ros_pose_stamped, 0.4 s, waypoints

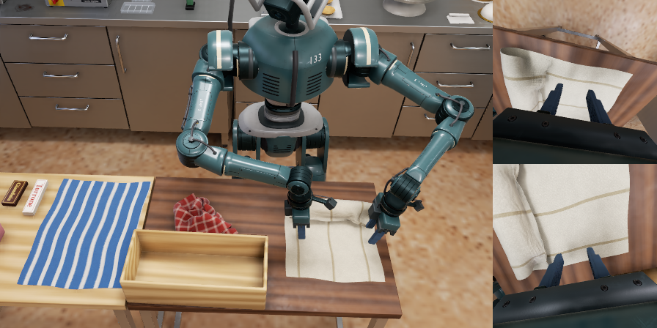R 447 11 67, 1 11 -99, 99 -11 0, 45. L 473 215 66, -3 -22 -98, 99 -11 -1, 45. Base. Camera 1245 -200 1171, -69 4 -72, 5 100 1
right_pose: {position: {x: 0.4470, y: 0.0112, z: 0.0667}, orientation: {x: -0.743, y: -0.667, z: -0.043, w: 0.038}}
right_gripper: {position: 0.0451}
left_pose: {position: {x: 0.4735, y: 0.2149, z: 0.0664}, orientation: {x: 0.740, y: 0.664, z: -0.084, w: 0.070}}
left_gripper: {position: 0.0451}
base: {forward: 0.0000, left: 0.0000, turn_left: 0.000}

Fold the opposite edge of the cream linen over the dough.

right_pose: {position: {x: 0.5549, y: 0.0007, z: 0.0514}, orientation: {x: -0.743, y: -0.668, z: -0.038, w: 0.029}}
left_pose: {position: {x: 0.5832, y: 0.2071, z: 0.0503}, orientation: {x: 0.742, y: 0.664, z: -0.071, w: 0.060}}
base: {forward: -0.0001, left: 0.0001, turn_left: 0.000}
